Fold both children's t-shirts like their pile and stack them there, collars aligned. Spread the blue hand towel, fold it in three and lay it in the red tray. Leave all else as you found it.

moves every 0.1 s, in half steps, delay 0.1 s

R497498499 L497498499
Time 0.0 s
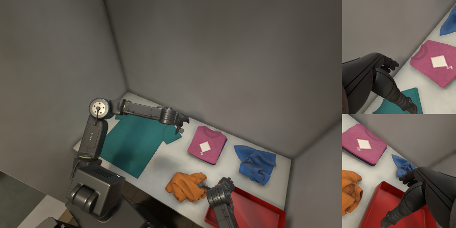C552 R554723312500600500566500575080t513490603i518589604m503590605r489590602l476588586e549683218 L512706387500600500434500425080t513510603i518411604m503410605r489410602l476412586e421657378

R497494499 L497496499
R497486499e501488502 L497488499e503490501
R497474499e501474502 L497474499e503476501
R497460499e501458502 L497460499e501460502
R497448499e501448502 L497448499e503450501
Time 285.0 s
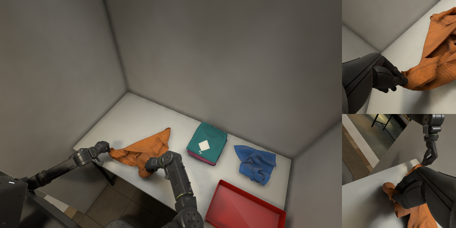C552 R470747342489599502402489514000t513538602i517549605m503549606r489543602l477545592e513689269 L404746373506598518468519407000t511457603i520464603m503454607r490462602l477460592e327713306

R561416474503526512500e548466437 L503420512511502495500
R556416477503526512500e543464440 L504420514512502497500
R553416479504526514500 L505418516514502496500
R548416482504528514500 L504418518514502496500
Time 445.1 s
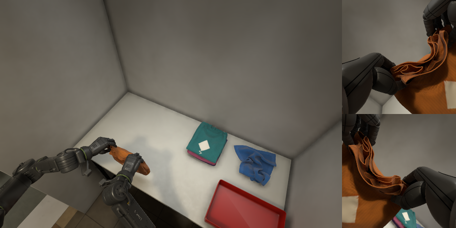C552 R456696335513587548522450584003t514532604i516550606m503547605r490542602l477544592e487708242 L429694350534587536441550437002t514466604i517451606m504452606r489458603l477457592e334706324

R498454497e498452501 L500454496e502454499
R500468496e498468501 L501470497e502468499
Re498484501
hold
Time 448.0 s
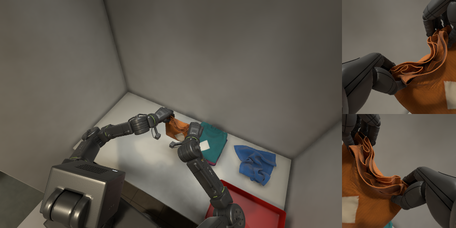C552 R527689372514587548524450583003t514532604i516550606m503547605r490542602l477544592e552700278 L500687388535587535439550439002t514466604i517451606m504452606r489458603l477457592e401698364

B540479498
B534483498
B527486498
B520489499
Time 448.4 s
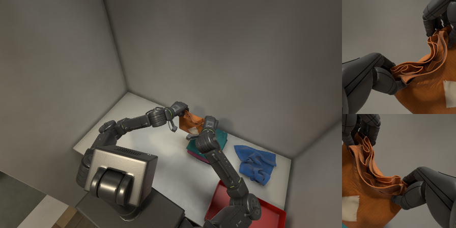C552 R544689381514587548525450583003t514532604i516550606m503547605r490542602l477544592e570700287 L517687397535587535438550439002t514466604i517451606m504452606r489458603l477457592e419698374

B513493500
hold
hold
hold
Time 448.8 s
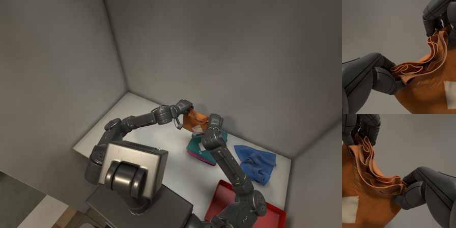C552 R548689383514587548525450583003t514532604i516550606m503547605r490542602l477544592e576700290 L522687399535587535438550439002t514466604i517451606m504452606r489458603l477457592e425698377

hold
hold
hold
hold
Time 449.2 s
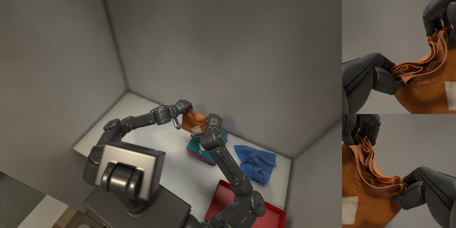C552 R548689383514587548525450583003t514532604i516550606m503547605r490542602l477544592e575700290 L521687399536587535438550439002t514466604i517451606m504452606r489458603l477457592e425698377

hold
hold
hold
hold
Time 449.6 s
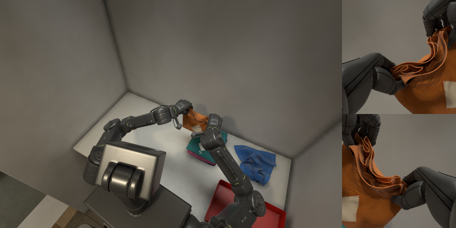C552 R548689383514586548525450583003t514532604i516550606m503547605r490542602l477544592e575700290 L521687399536587535438550439002t514466604i517451606m504452606r489458603l477457592e425698377

hold
hold
hold
hold
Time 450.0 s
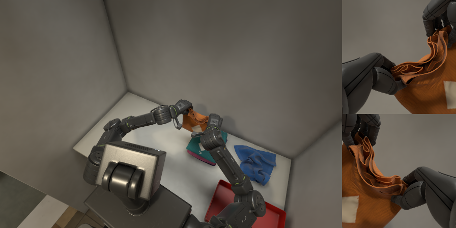C552 R548689383514586548525450583003t514532604i516550606m503547605r490542602l477544592e575700290 L521687399536587535438550439002t514466604i517451606m504452606r489458603l477457592e425698377

hold
hold
hold
hold
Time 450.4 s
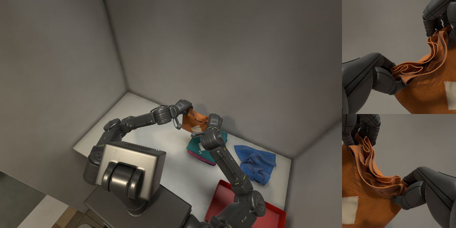C552 R548689383514586548525450583003t514532604i516550606m503547605r490542602l477544592e575700290 L521687399536587535438550439002t514466604i517451606m504452606r489458603l477457592e425698377

hold
hold
hold
hold
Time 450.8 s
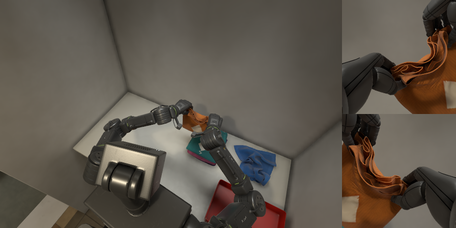C552 R548689383514586548525450583003t514532604i516550606m503547605r490542602l477544592e575700290 L521687399536587535438550439002t514466604i517451606m504452606r489458603l477457592e425698377

hold
hold
R504502481502498499500 L503502482502502499500
R509506461506496499500 L507506462504506495500
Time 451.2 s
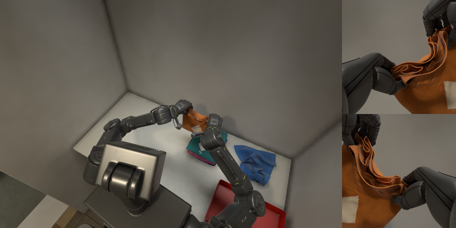C552 R548689383514586548525450583003t514532604i516550606m503547605r490542602l477544592e575700290 L521687399536587535438550439002t514466604i517451606m504452606r489458603l477457592e425698377

R517510437508494497500 L513512438507510493500
R521514421512494497500 L516514419509512492500
R522518415512492497500 L517520414508514490500
R523522420512492497500 L516522419508512490500
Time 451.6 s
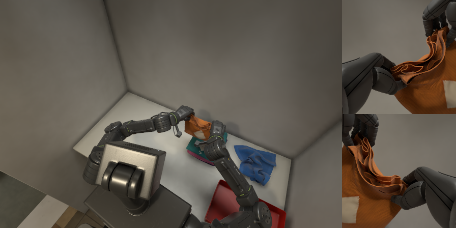C552 R551691373514584553522445581003t514532604i516550606m503547605r490542602l477544592e579703280 L523689389541584536437555445002t514466604i517451606m504452606r489458603l477457592e426701375

R518524430510494496500 L512524429506512491500
R514524439510496496500 L510524440506510491500
R507524451508496497500 L504526450505508492500
R502526461508496497500 L500526462505504492500
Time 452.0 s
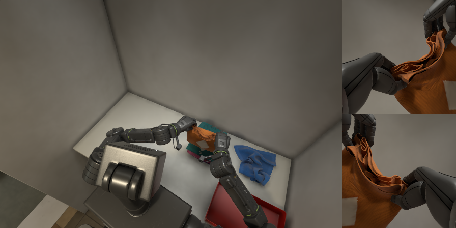C552 R554695361514580559518439578003t514533604i516550606m503547605r490542602l477544592e583705262 L526693377548580537437560451002t514466604i517450606m504452606r489458603l477457592e426707371

R497526473506498499500 L495528473506502494500
R494530480506500499500 L493528481504502495500
R493530485e492510472 L492532486504500495500e476514484
R493530488504500500500e491510475 L494530490
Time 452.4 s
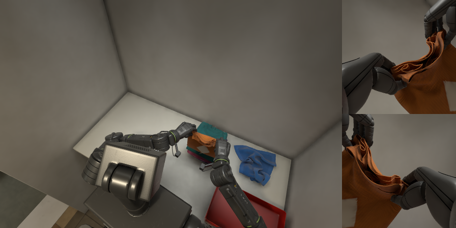C552 R554700357513577563516436575003t514533604i516550606m503547605r490542602l477544592e582707252 L526698373551577538438564454002t514466604i517450606m504452606r489458603l477457592e424712366

R493526493e493508481 L495528492502500496500
R497522495 L497522495
R498512497502500499500
R499506498
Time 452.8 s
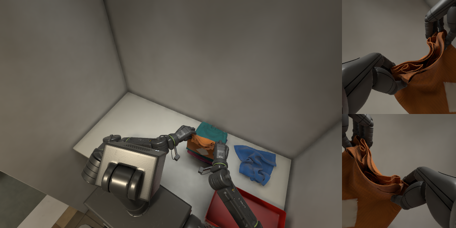C552 R553704356513576564516435574003t514533604i516550606m503547605r490542602l477544592e581708248 L525702372553576539440566454002t514466604i517450606m504452606r489458603l477457592e420714364

hold
hold
hold
hold
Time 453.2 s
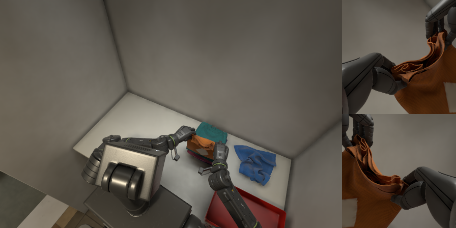C552 R553705356514576564516435574003t514533604i516550606m503547605r490542602l477544592e580709248 L525703372553575539440566455002t514466604i517450606m504452606r489458603l477457592e420714364

hold
hold
hold
hold
R495502496 L495502496
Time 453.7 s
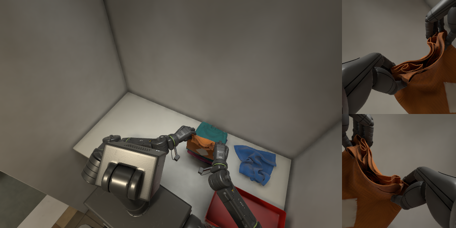C552 R553705356514576564516435574003t514533604i516550606m503547605r490542602l477544592e580709248 L525703372553575539440566455002t514466604i517450606m504452606r489458603l477457592e420714364

R494506494 L494506494
R494512494 L491512494
R495516496 L492516495
R497518499 L497518502
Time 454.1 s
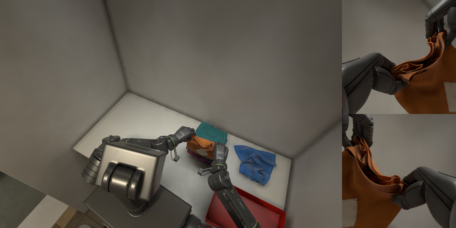C552 R553705356514576564516434574003t514533604i516550606m503547605r490542602l477544592e580709247 L525704371553576539440566455002t514466604i517450606m504452606r489458603l477457592e419714363

R501518506 L501520506
R506516513497500499500 L507518515499500503500
R510516520496500500500 L510514520498500504500
R514512527492500503500 L514512527495498508500
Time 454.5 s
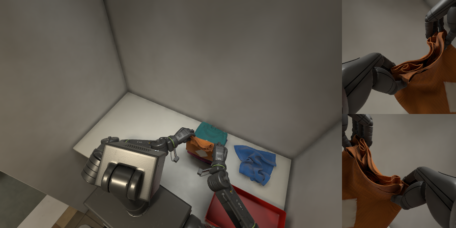C552 R553709356514576564516435574003t514533604i516550606m503547605r490542602l477544592e579711247 L525708372552576539439565455002t514466604i517450606m504452606r489458603l477457592e418715362

R517510532489502502500 L516510530494498509500
R520508535488502503500 L520508535492496510500
R520508539485502502500 L522506538490496511500
R521508541483502503500 L523508540490494514500l500501500
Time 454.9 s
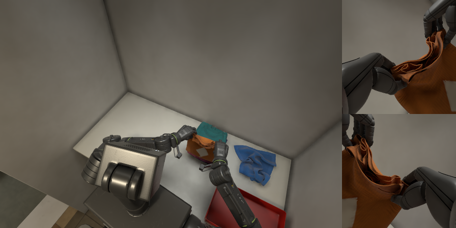C552 R556711362513579559517439577003t514533604i516550606m503547605r490542602l477544592e580710252 L528710378548579537437561452002t514466604i517450606m504452606r489458603l477457592e421714364

R522510543483502503500 L524510542490494514500
R522512543482502504500 L524514542490494514500
R522516543482502504500 L525516543488494515500e537480522
R525520543480502506500 L525520543486494516500
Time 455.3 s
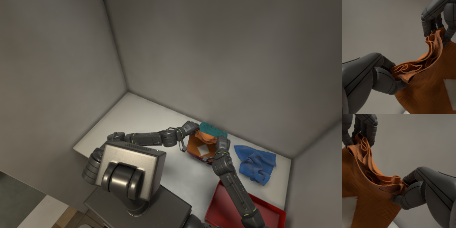C552 R560714369512585551519448583003t514533604i516550606m503547605r490542602l477544592e581708261 L532712385540585533434552446002t514466604i517451606m504452606r489458603l477458592e427712367

R523522545480502506500 L524522546486494516500
R523524545480502506500e502480553 L523524545486494516500
R523524545482502504500 L525524543488494515500
R524526542483502503500 L523528540488494515500
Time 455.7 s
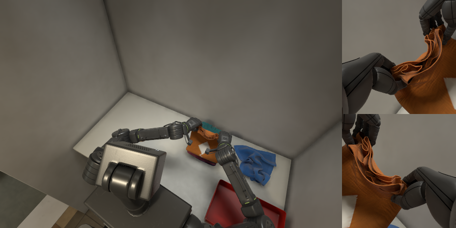C552 R564718377509591540522459589003t514533604i516550606m503547605r490542602l477544592e581706269 L536717393531591527432541439002t514466604i517451606m504453606r489458603l477458592e434708370

R522528538483500503500 L522530538489496512500
R521532537483500503500 L521532537490496511500
R518534536483500503500 L520536535490496511500
R518536536486500504500 L518538533490496511500
